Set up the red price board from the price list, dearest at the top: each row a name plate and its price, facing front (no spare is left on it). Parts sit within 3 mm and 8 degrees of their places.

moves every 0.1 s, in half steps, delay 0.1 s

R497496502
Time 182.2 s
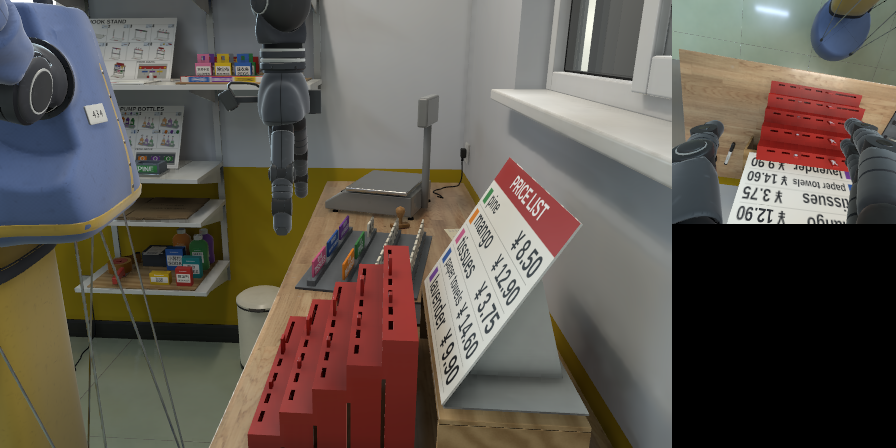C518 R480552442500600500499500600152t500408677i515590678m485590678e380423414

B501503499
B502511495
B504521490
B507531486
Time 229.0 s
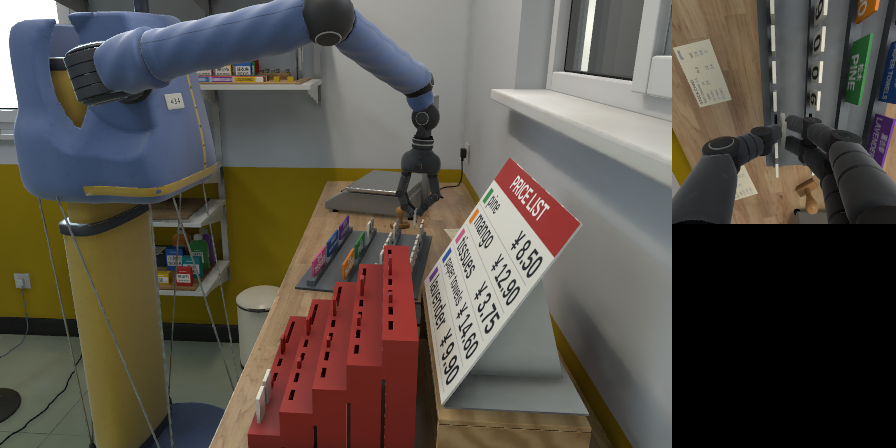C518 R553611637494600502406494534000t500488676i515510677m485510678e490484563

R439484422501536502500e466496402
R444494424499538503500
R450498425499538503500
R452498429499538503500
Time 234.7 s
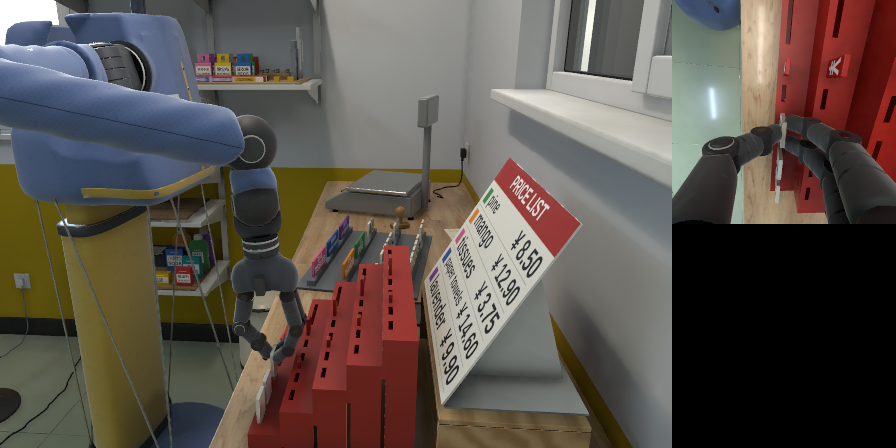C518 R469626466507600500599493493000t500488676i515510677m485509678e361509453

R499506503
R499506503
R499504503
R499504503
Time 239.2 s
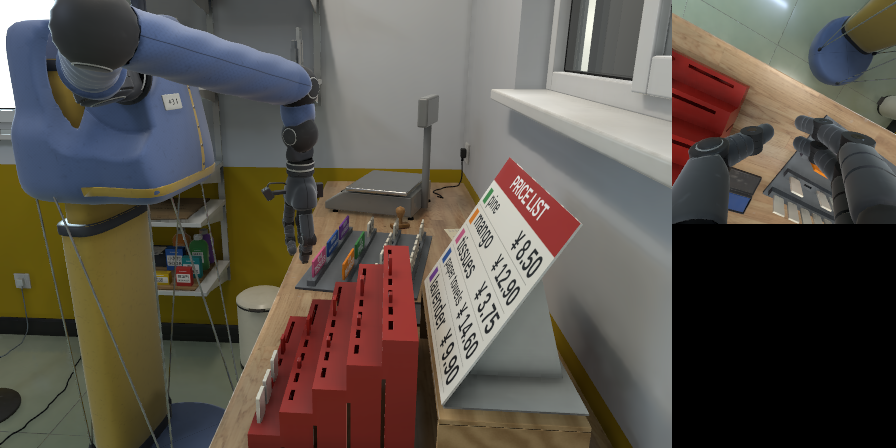C518 R478609547498600506466493594026t500475676i515523678m485524678e410492465

R507498552500462500500
R507498552500464500500
R506500554500464500500e548492528
R507504556500462500500e548490528
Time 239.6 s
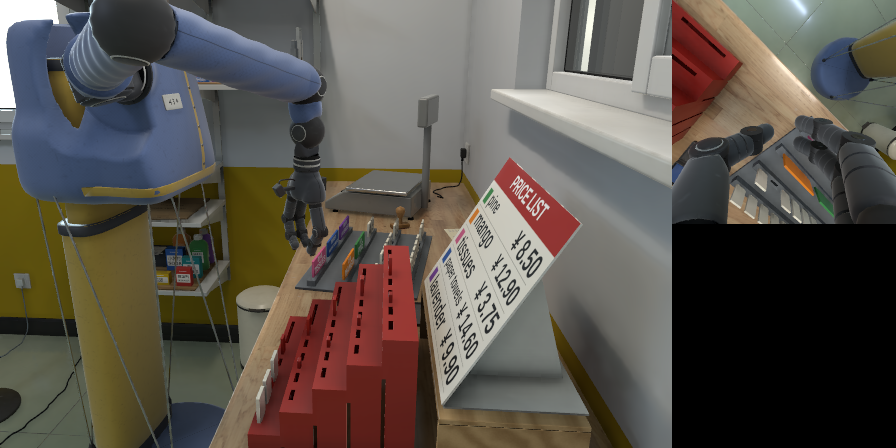C518 R480609558496600505441493580026t500475676i515523678m485524678e422491471

R505506557500462500500
R506506559500464500500
R507508560502464499500
R507512560502462499500
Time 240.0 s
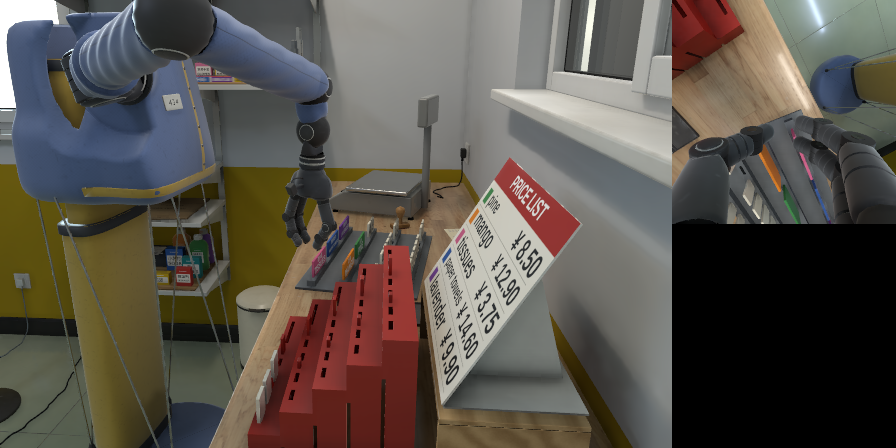C518 R481611571495600504421493561026t500475676i515523678m485524678e434489479

R508514562500462500500e557502543
R508514565500464500500e559504547
R508516565500466500500e556506549
R507520563500470500500
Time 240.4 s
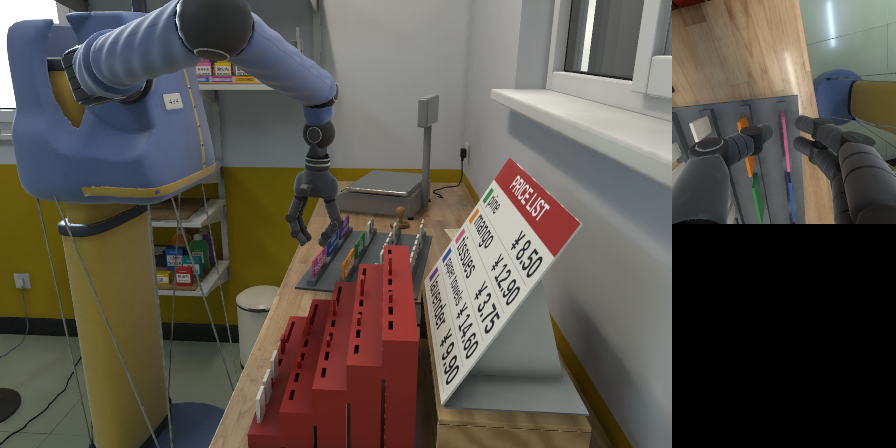C518 R483615584493600502407493536026t500475676i515523678m485524678e448489490

R505522557502480499500
R506522550502490499500
R503524533
R501520518
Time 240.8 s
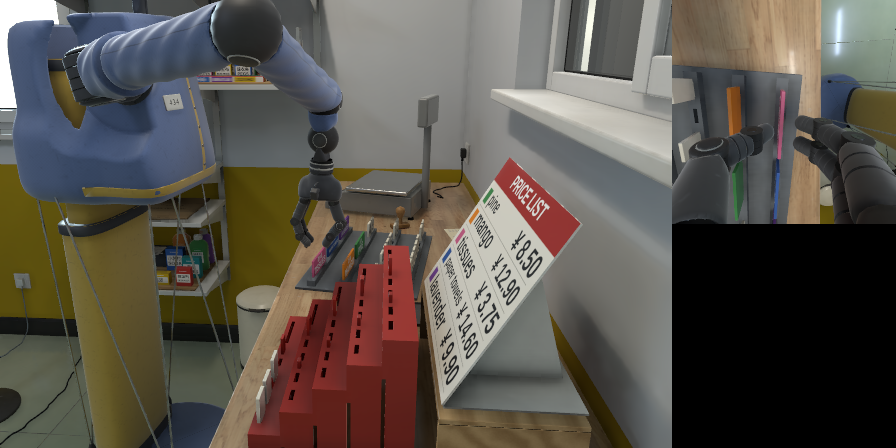C518 R485621596493600502403493523026t500475676i515523678m485524678e460493501

R500512507
R498506504
R498502504
hold
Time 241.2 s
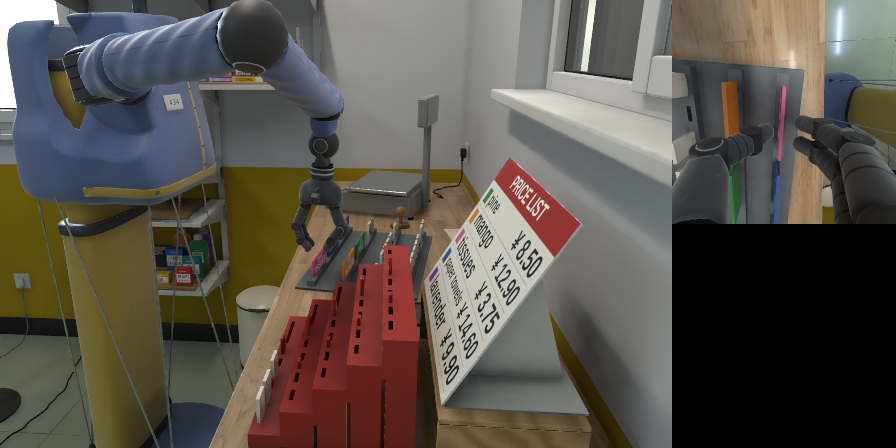C518 R485623596493600502403493524026t500475676i515523678m485524678e461495501

hold
hold
R499508503t500504500i500496500m500495500
R501520502
R501526502t500504500i500496500m500495500
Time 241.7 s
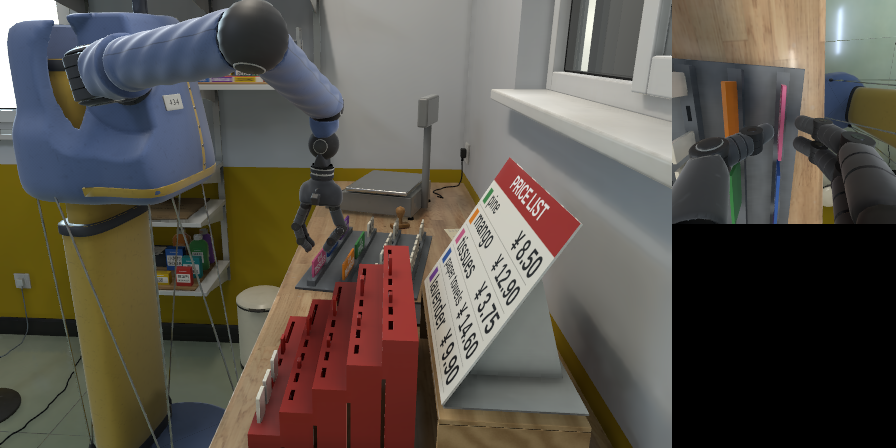C518 R486624596493600502403493524024t500476676i515523678m485523678e461496501

R502522503t500504500i500495500m500495500e504514502
R499516503t500504500m500495500
R498510504t500504500i500495500m500495500
Rt500504500i500495500m500495500
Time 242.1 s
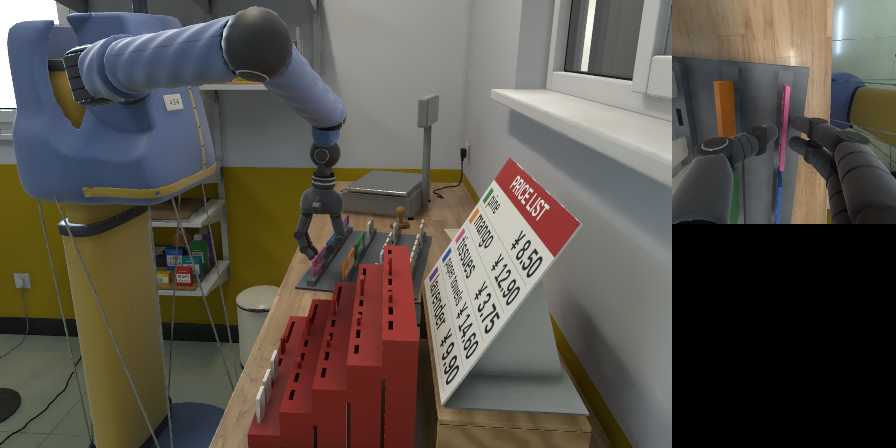C518 R486629596493600502403493524013t500481676i515517678m485516678e462499502

Rt500504500i500495500m500495500
Rt500504500i500495500m500495500
Rt500504500i500495500m500494500
Rt500501500i500499500m500498499
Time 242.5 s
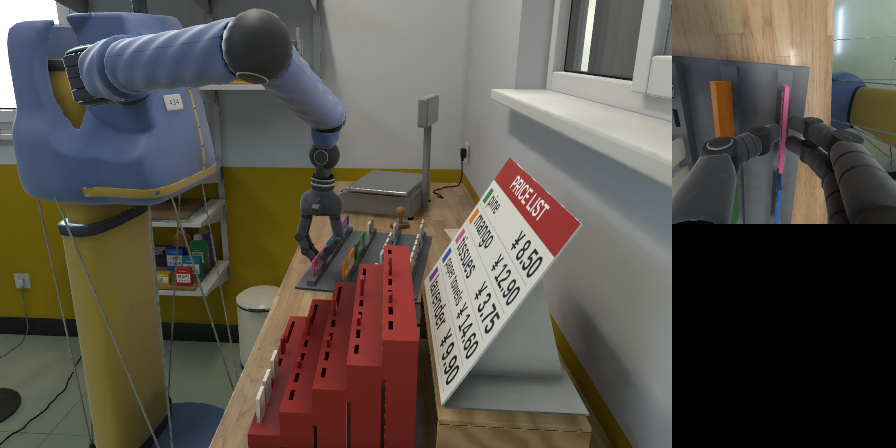C518 R486630596493600502403493524004t500485676i515512678m485512679e462499502

Rt500510496i500493497m500492496
R498496501t500519490i500486493m500485492
R498492501t500526486i500481490m500480490
R499484503
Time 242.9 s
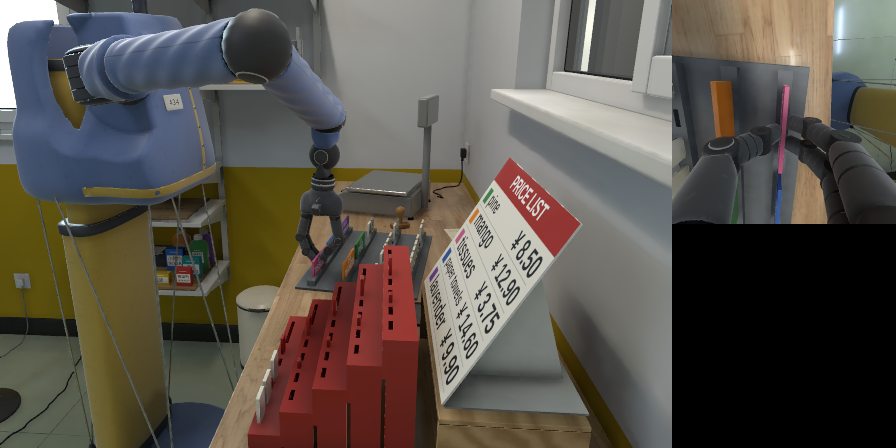C518 R486630596493600502403493524001t500487676i515510678m485510678e462499502

R499476503i500481491m500480490
R498466501
R498458497500504500500
R495458484500514500500
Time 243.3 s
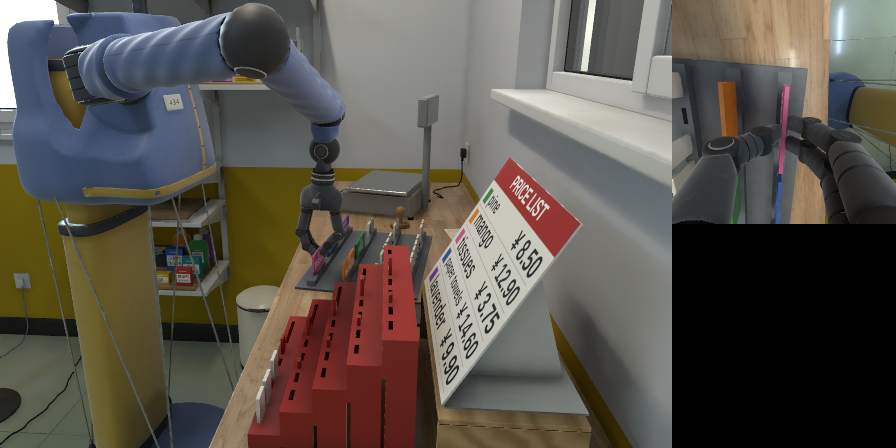C518 R486625596493600502403493524000t500488676i515510677m485510678e461496501

R491464473500524500500
R491470464500530500500e458486460
R493474460498536501500e458486460
R493478460498538501500e456492461
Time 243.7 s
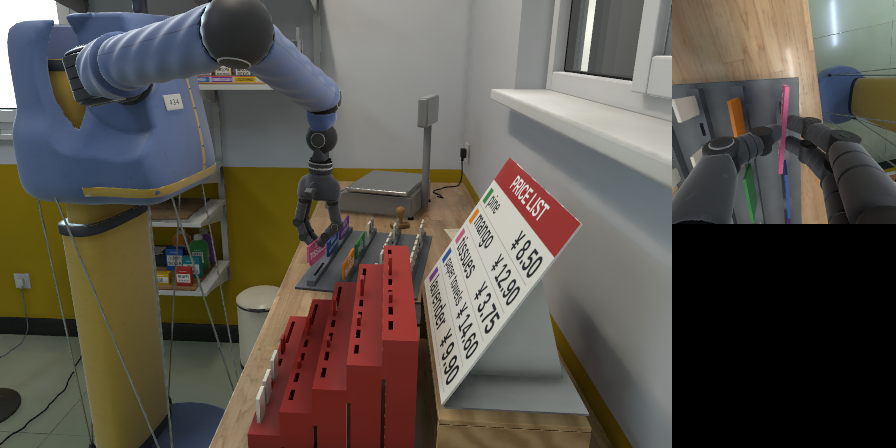C518 R485618590494600503408493539000t500488676i515510677m485510678e454492495

R491482461498538501500
R492482463500538500500
R492484463500538500500
R492488466500536500500
